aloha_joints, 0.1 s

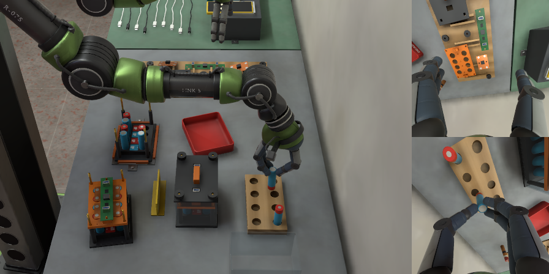R joints -8 31 59 -12 -56 -159, 702 -153 100, -7 1 -100, -98 17 7, 8, tips 0 -12 145, 12 13 146, -12 13 146. L joints 6 7 106 -40 -101 -113, 502 335 173, 0 0 -100, 9 100 0, 126, tips 0 75 145, 12 -74 147, -12 -74 147. Torso joints 783. Base. Camera 705 -1015 1004, -14 71 -69, 98 19 0
[0.106, 0.126, 1.849, -0.696, -1.759, -1.974, 1.00, 0.000, 0.075, 0.145, 0.012, -0.074, 0.147, -0.012, -0.074, 0.147, -0.135, 0.547, 1.032, -0.211, -0.984, -2.771, 0.06, 0.000, -0.012, 0.145, 0.012, 0.013, 0.146, -0.012, 0.013, 0.146, 0.783, 0.000, 0.000, 0.000]

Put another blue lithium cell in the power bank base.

[0.107, 0.125, 1.851, -0.696, -1.759, -1.975, 1.00, 0.000, 0.075, 0.145, 0.012, -0.074, 0.147, -0.012, -0.074, 0.147, -0.209, 0.392, 1.323, -0.220, -1.126, -2.760, 0.00, 0.000, -0.001, 0.139, 0.012, 0.004, 0.142, -0.012, 0.003, 0.142, 0.783, 0.000, 0.000, 0.000]
